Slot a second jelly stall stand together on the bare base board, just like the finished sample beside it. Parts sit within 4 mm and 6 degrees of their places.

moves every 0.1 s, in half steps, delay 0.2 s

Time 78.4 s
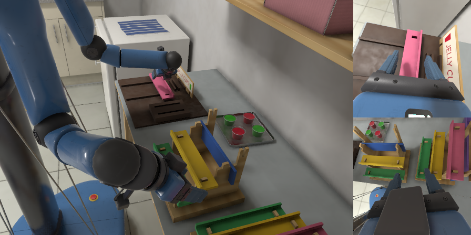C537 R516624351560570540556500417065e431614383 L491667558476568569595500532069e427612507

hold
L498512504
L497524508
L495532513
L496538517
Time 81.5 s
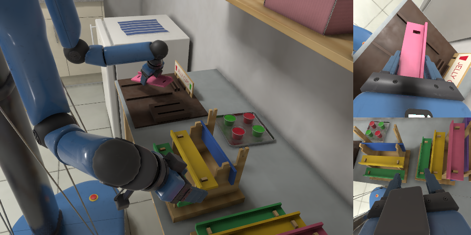C537 R516624351560570540556500417065e431614383 L474663537479588542557477578059e406616505

L466486407480442464500
L474484404478440466500
L482484401477440470500
L496482398475438474500
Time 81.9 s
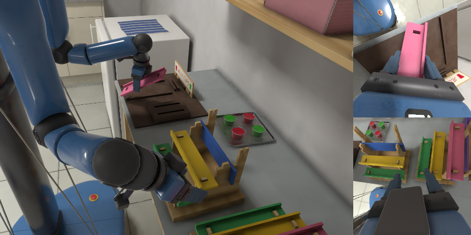C537 R516624351560570540556500417065e431614383 L466659513493598519505482598059e392615504

L508480397472438479500
L522478397470440483500
L532478396468442485500
L542476397467442489500
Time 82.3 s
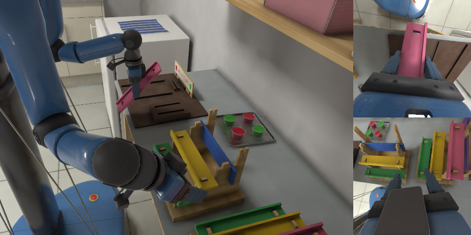C537 R516624351560570540556500417065e431614383 L468655491505600498459504591059e389615506

L548474401467444493500
L552472402468446497500
L557472406466448499500
L561470409464450502500
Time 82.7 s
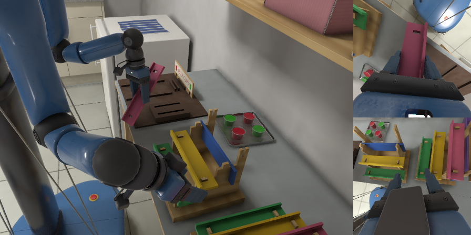C537 R516624351560570540556500417065e431614383 L477650472513597480430523567059e396616505

L565468413464452506500
L570468416467456509500
L574470420467458511500
L574472420467462511500
